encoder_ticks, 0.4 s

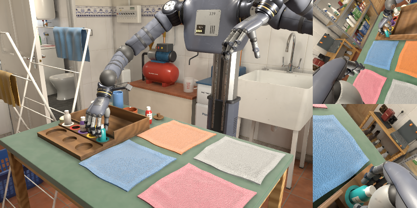R joints 43 32 -60 76 41 -46 20, 624 -167 66, 0 0 -100, 93 36 0, 43, tips 15 18 124, 21 76 126, 4 76 125, -13 77 122, -28 78 110. L joints 4 78 15 136 92 -76 5, 380 281 382, 0 0 -100, -77 64 0, 96, tips 15 12 123, 21 -106 124, 4 -106 125, -13 -107 122, -28 -104 102. Torso joints 871. Base. Camera 1237 634 507, -73 -61 -32, -64 77 -1
2542,2413,1362,2909,2511,1525,2280,43,15,18,124,21,76,126,4,76,125,-13,77,122,-28,78,110,2096,2932,2221,3591,3091,1189,2106,96,15,12,123,21,-106,124,4,-106,125,-13,-107,122,-28,-104,102,871,0,0,2048

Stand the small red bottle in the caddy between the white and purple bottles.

2558,2437,1375,2971,2519,1471,2295,43,15,18,124,21,76,126,4,76,125,-13,76,122,-28,78,110,2096,2931,2221,3591,3091,1188,2106,96,15,12,123,21,-106,124,4,-106,125,-13,-107,122,-28,-104,102,871,0,0,2048
